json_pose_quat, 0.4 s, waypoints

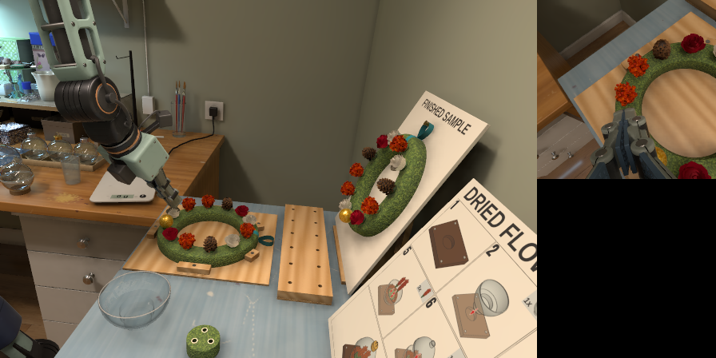R 446 100 56, 43 39 -82, 68 -73 1, 0. Camera 415 -603 410, 30 87 -40, 95 -29 7
{"arm": {"position": [0.446, 0.100, 0.056], "rotation": [0.109, -0.886, -0.351, -0.284], "gripper": 0.000}}

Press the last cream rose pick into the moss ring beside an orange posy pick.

{"arm": {"position": [0.448, 0.101, 0.079], "rotation": [0.109, -0.888, -0.351, -0.277], "gripper": 0.001}}
